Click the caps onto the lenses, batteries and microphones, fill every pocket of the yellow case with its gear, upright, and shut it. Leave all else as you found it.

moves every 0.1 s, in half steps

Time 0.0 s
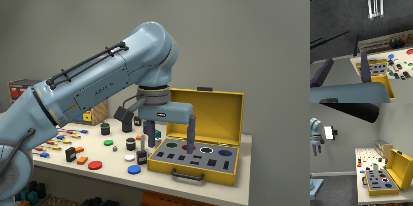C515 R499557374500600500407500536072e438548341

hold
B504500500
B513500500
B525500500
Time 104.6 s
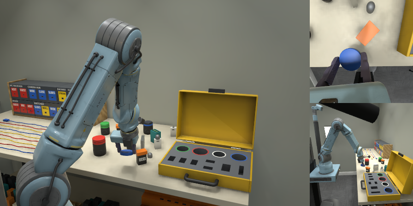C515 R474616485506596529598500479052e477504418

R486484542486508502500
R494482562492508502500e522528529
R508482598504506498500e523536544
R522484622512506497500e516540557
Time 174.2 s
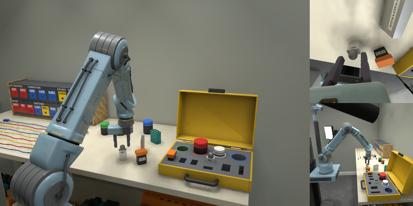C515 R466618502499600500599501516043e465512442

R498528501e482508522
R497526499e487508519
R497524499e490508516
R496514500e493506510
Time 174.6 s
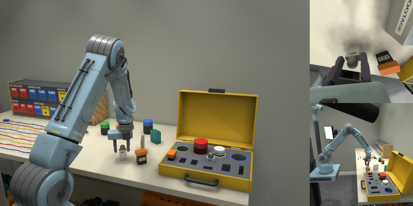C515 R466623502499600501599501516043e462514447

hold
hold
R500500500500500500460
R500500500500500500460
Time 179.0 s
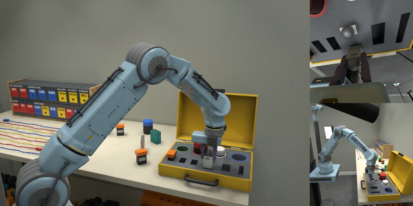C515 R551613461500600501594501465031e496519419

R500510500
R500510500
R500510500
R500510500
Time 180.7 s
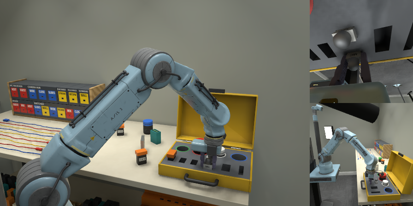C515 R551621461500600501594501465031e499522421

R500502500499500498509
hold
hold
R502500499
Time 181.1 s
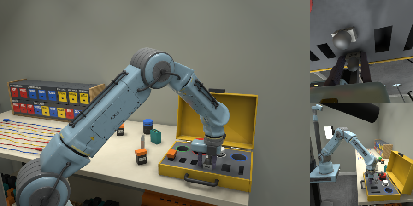C515 R551621461500600500594500465040e498522421

R504498498
R504486498
R502464499
R494446507
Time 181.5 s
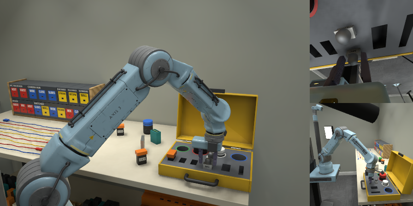C515 R551616461500600501594500465040e497521421

R482438517500498500500e476472491
R460454537500494500494
R435480559500490500500
R416500579500488500491
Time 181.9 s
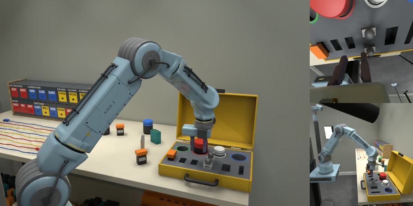C515 R540608471500600501596500471032e491515422

R409506584500486500500
R410506582500486500496
R407506583500486500500e468500539
R407508583500486500500
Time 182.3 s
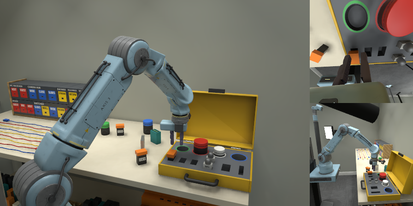C515 R520609489501600500598500481025e482514431

R412508581500486500500
R409506584501486502500
R408506583500484500500
R409508580500486500500e467518548
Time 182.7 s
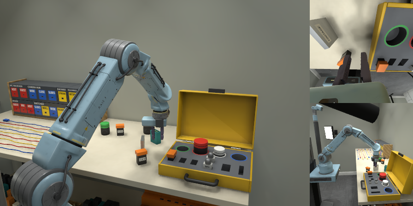C515 R500611507500600500600500492025e474517442

R415508577500486500500
R431506565500488500500
R446504550500492500500
R466502531
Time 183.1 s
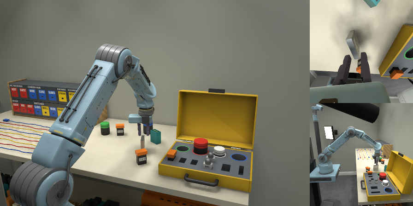C515 R486612520500600500600500499025e468521451

R486500513500498500500
hold
hold
hold
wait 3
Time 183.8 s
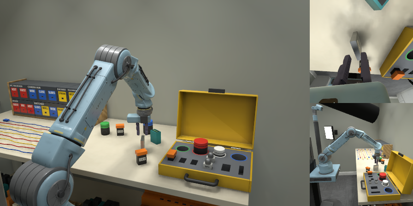C515 R485612520500600500600500500025e467521452

R499516498503500501500
R499530498
R499536498501498502500
R498534501
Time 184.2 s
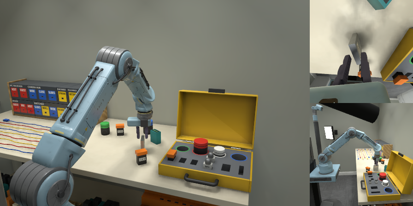C515 R485617520500600501600500500025e468523453

R496530500
R494524501
R496512500
hold
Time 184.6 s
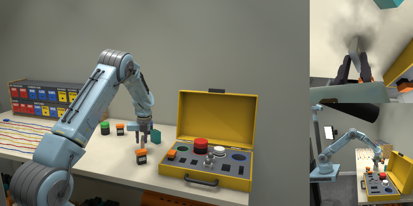C515 R484622520499600501600501500025e468525455

hold
R500500500500500500475
hold
hold
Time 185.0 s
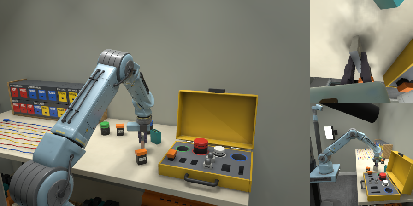C515 R484622520499600501600501500014e468525455

hold
hold
hold
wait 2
R501478497e504490489
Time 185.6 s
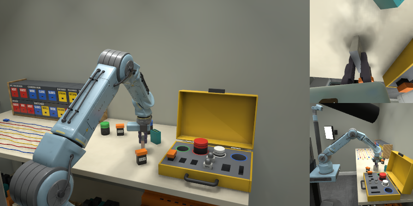C515 R484622520499600501600501500013e468525455

R506454493500502500500e502478477
R523438478500506500500
R541438461500510500500
R562440440500516500500
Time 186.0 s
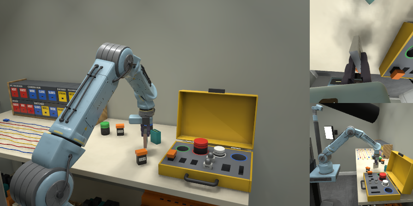C515 R489611516500600501600501496013e469519448

R577448429500520500500
R585460427498518501500
R594466427498516501500e534482449
R598472430500512500500
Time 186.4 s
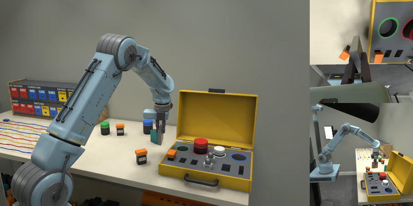C515 R507601500499600501599501483013e474512436

R599476434500510500500
R600480436500508500500
R605482436500506500500
R605484437500506500500e547516469
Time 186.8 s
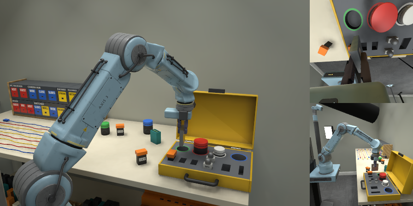C515 R529596486499600501597501477013e482512428

R605484437500508500500e550520470
R607484437500508500500e550524474
R605484437499506498500e549528477
R604486438499506498500e552536480
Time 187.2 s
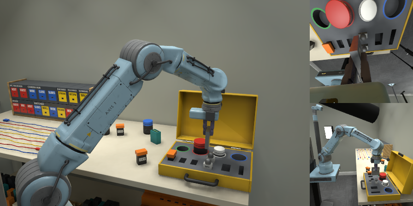C515 R552593472499600501596501472013e493518422

R604488438500506500500e555542481
R595506444500506500500e555548485
R583528450500506500500e552552489
R557550467499506498500e541548494
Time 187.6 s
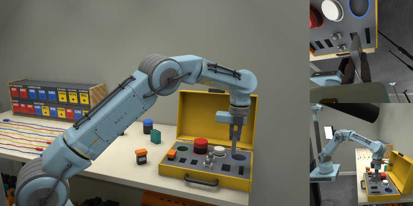C515 R573594460499600501595501467013e505528419

R535562479499504498500e531538496
R514562491
R505550496
R500528500
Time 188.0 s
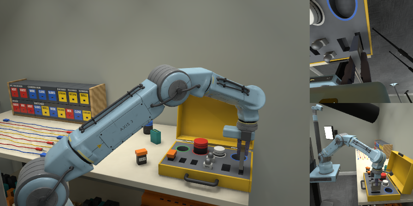C515 R578606457500600501594501466013e510534419

R501508502500502500500
hold
hold
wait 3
R500502500
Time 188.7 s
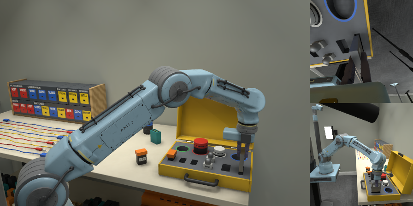C515 R578608457500600501594501465013e510535419

R500506500
R500510500500498500500
R499510498
R499510498
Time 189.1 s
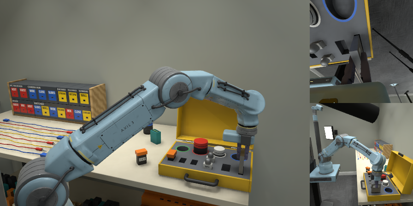C515 R578610457500600501594501466013e510535419

R500510500
R500512500
R500510500
R500510500
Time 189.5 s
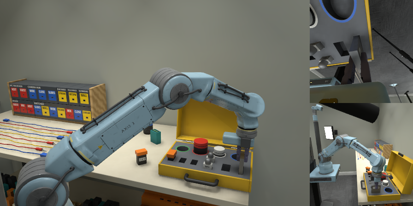C515 R578612457500600501594501466013e511536419

R500510500
R500510500
R500510500
R500510500
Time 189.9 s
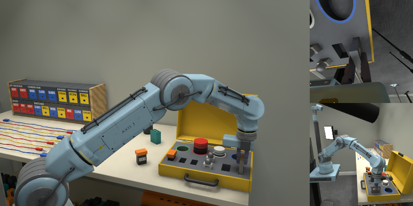C515 R578615457500600501594501466013e511537419

R500510500
R500510500
R500510500
R500510500
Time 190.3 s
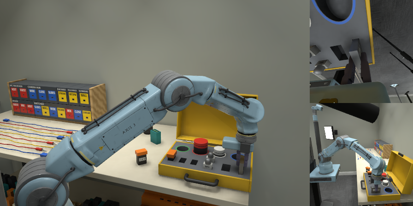C515 R578617457500600501594501466013e512538420

R500510500
R500508500
hold
R500502500
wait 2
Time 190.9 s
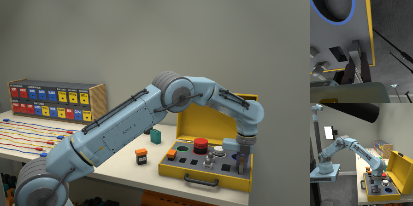C515 R578618457500600501594501466013e512538420

R500502500500500500510
R500502500500500500508
hold
hold
hold
